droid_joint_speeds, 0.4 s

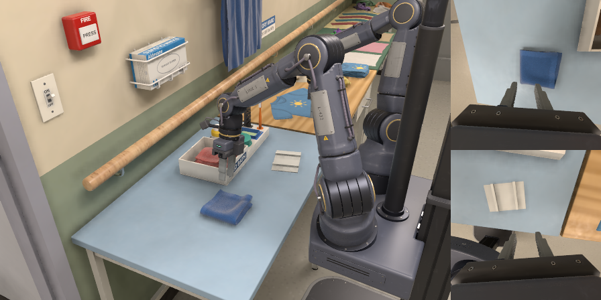R joints -41 2 -52 115 -21 61 -19, 343 -317 187, 0 0 -100, 31 -95 0, 39. L joints -56 39 -51 102 -3 57 12, 438 158 152, 0 22 -97, 0 -97 -22, 36. Torso joints 451. Base. Camera -128 1002 830, 48 -72 -50, -84 -53 -4

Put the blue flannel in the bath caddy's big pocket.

[-0.30, 0.24, 0.04, 0.03, 0.16, -0.08, 0.38, 0.65, 0.18, -0.43, -0.22, 0.15, -0.13, -0.02, -0.40, 0.58, -0.004, 0.000, 0.000, 0.000]
